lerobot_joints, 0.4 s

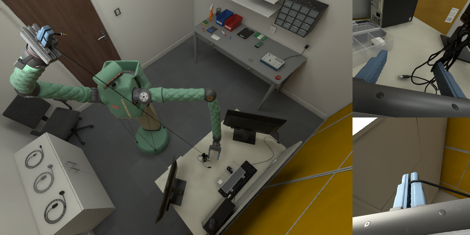R joints 150 11 -79 68 8 -2 25, 454 254 1530, 15 80 58, 47 46 -76, 3. L joints 51 95 -115 86 68 53 20, 459 862 136, 95 -18 -24, -16 -98 8, 80. Torso joints 827. Camera 869 700 1815, -45 -13 -89, -8 99 -10
{"right_j1.pos": 149.9, "right_j2.pos": 11.3, "right_j3.pos": -79.0, "right_j4.pos": 67.6, "right_j5.pos": 8.3, "right_j6.pos": -1.9, "right_j7.pos": 24.5, "right_grip.pos": 2, "left_j1.pos": 51.2, "left_j2.pos": 95.3, "left_j3.pos": -115.4, "left_j4.pos": 86.5, "left_j5.pos": 68.4, "left_j6.pos": 53.4, "left_j7.pos": 20.3, "left_grip.pos": 73, "t1.pos": 826.8}

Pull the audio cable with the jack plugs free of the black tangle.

{"right_j1.pos": 148.3, "right_j2.pos": 11.6, "right_j3.pos": -77.5, "right_j4.pos": 70.2, "right_j5.pos": 6.8, "right_j6.pos": -4.0, "right_j7.pos": 23.0, "right_grip.pos": 0, "left_j1.pos": 51.3, "left_j2.pos": 95.3, "left_j3.pos": -115.5, "left_j4.pos": 86.5, "left_j5.pos": 69.5, "left_j6.pos": 51.0, "left_j7.pos": 17.4, "left_grip.pos": 70, "t1.pos": 826.8}
